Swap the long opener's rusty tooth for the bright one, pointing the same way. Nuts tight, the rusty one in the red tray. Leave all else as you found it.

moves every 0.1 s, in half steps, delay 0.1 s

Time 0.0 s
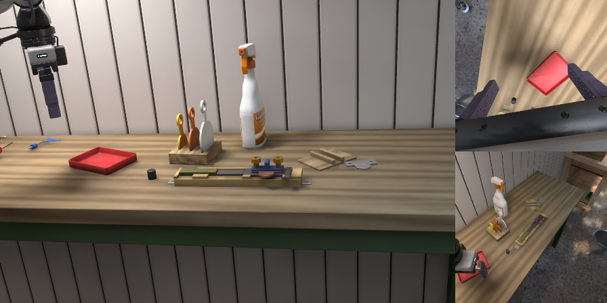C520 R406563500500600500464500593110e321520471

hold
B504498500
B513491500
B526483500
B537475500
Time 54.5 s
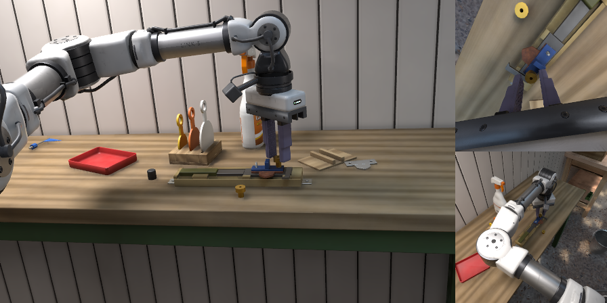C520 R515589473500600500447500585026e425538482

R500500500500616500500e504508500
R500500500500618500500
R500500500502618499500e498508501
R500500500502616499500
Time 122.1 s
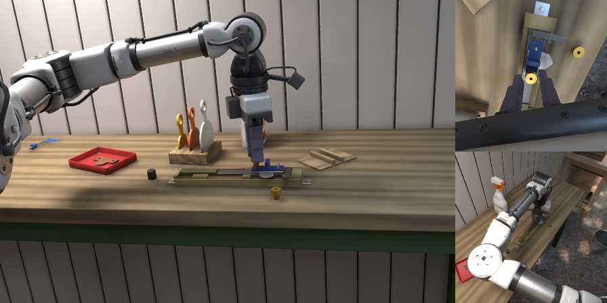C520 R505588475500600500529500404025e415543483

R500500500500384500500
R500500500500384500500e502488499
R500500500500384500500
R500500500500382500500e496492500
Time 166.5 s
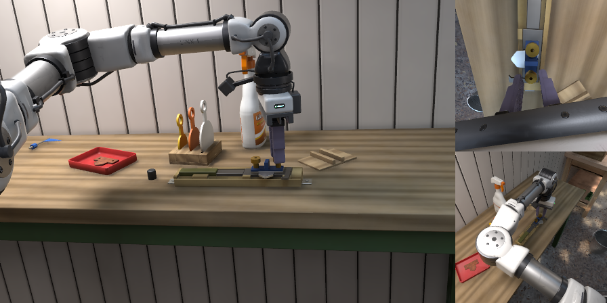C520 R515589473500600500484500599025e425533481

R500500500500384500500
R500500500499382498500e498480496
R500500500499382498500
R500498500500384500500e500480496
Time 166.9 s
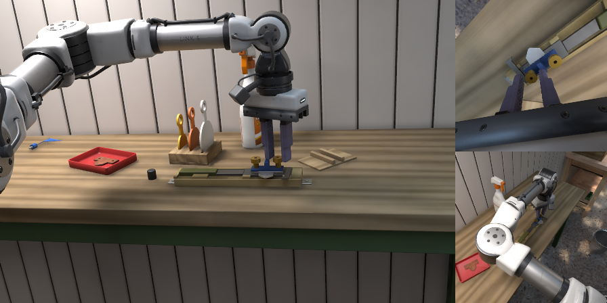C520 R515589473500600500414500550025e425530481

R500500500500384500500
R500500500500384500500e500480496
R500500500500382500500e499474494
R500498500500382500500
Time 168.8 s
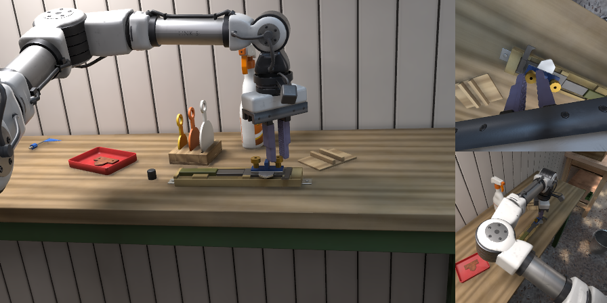C520 R515589473500600500405500468017e425526480

R500500500500616500500
R500500500500618500500e502518504
R500500500500618500500
R500500500500618500500e501512502
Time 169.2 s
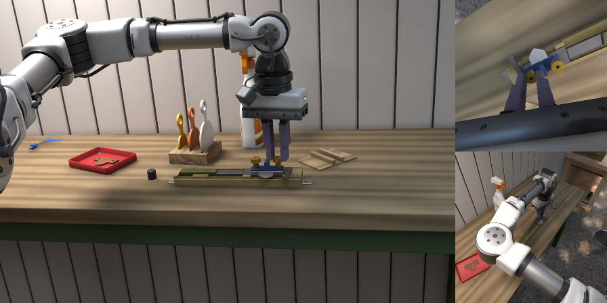C520 R515589473500600500415500553017e425530481

R500500500500618500500
R500500500500618500500e501514502
R500500500500618500500
R500500500500616500500e501512502
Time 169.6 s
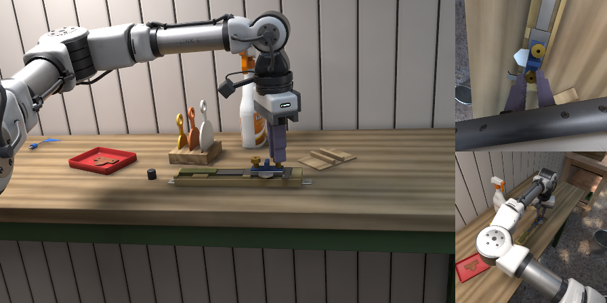C520 R515589473500600500487500599017e425534481

R500500500500616500500
R500500500500618500500e503510501
R500500500500618500500
R500500500500618500500e503512501
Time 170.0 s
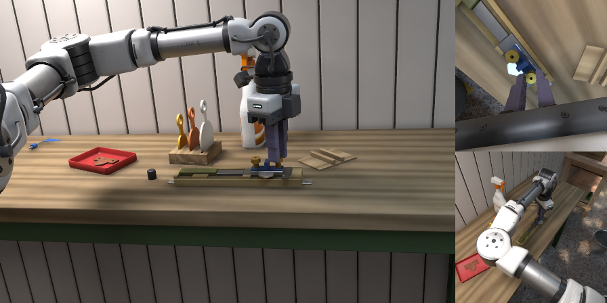C520 R515589473500600500568500573017e425537482

R499500498500618500500e498506501
R499500498500618500500
R500500500500618500500e498510501
R500500500500616500500
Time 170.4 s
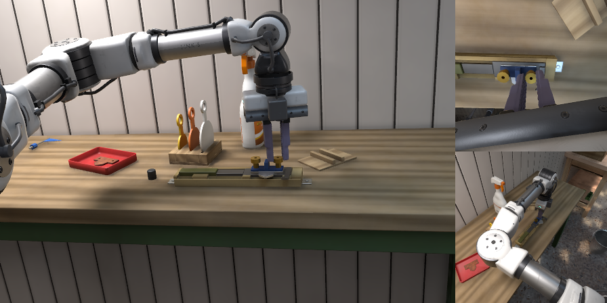C520 R515589472500600500600500493017e425539482

R500500500500616500500e498508501
R500502500500618500500
R500502500500618500500e504506500
R500500500500610500510
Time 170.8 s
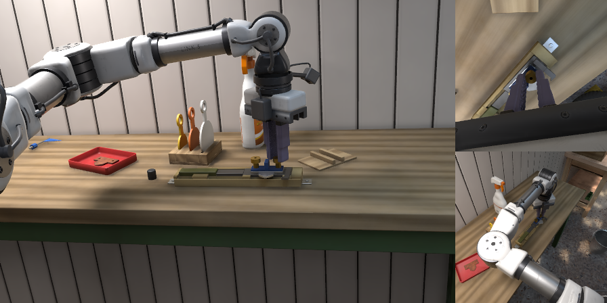C520 R515589473500600500558500419017e425541482

R500500500500568500509
R500500500500524500500
hold
hold
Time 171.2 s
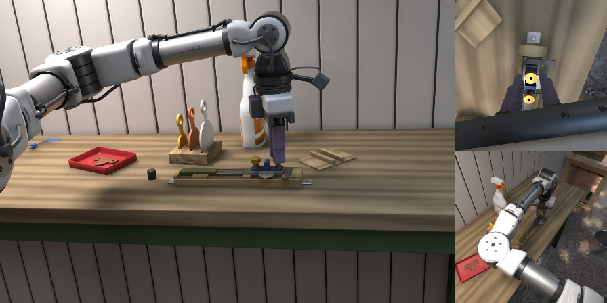C520 R515589473500600500509500400027e426542482

hold
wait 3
R500500500500452500500e502490499
R500500500500402500500
R500500500500384500500e502490499
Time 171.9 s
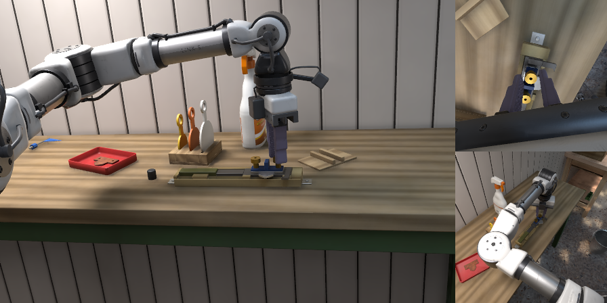C520 R515589472500600500534500406026e426541482

R500500500500382500500
R500500500500382500500e502490499
R500502500500382500500
R500500500500382500500e497486499
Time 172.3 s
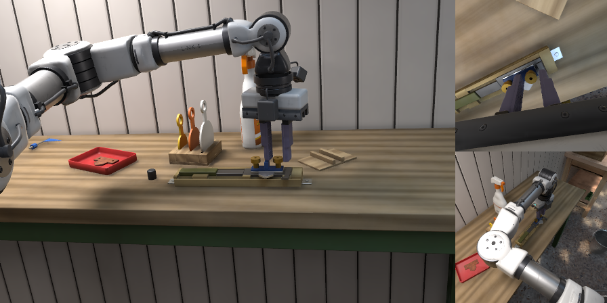C520 R515589472500600500594500466026e425540482

R500500500500382500500
R500498500500382500500e497488499
R500500500500380500500
R500500500500380500500e497488499
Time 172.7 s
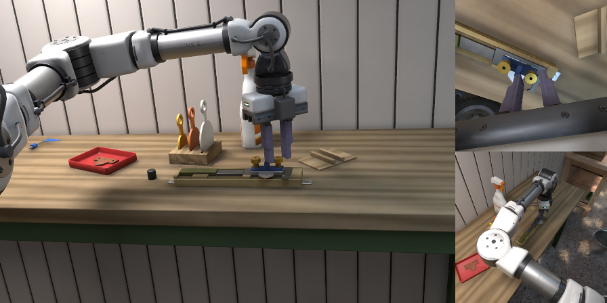C520 R515589473500600500586500552026e425538482

R500500500500382500500
R500500500500382500500e499486498
R500500500500382500500
R500500500500382500500e499484498
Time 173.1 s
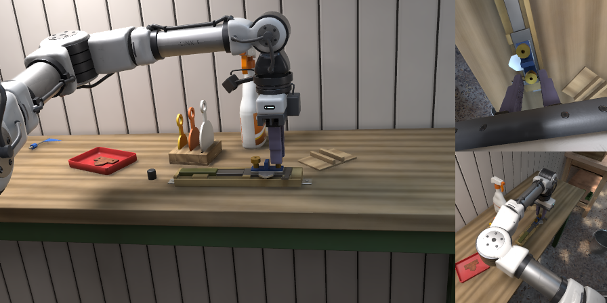C520 R515589473500600500513500599026e425535481

R502500499500382500500
R500500500500382500500e501484497
R500500500500390500483
R500500500500428500500
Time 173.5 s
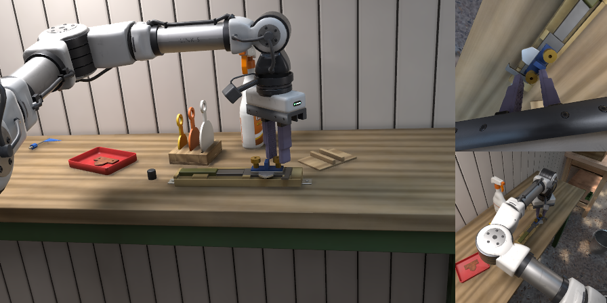C520 R515589473500600500432500573026e425532481

R500500500499470498500e497492499
R500500500499492498500
hold
hold
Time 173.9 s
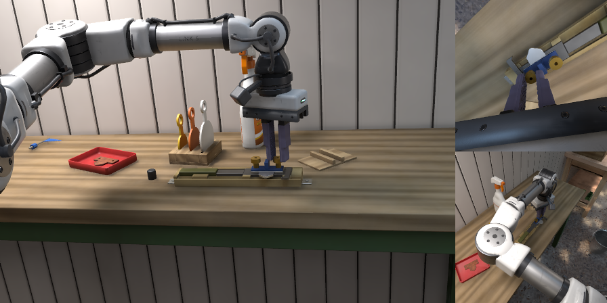C520 R515589473500600500417500556016e425530481

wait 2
R500500500500548500500
R500500500500598500500e505514502
R500500500500616500500
R500500500500618500500e501512502
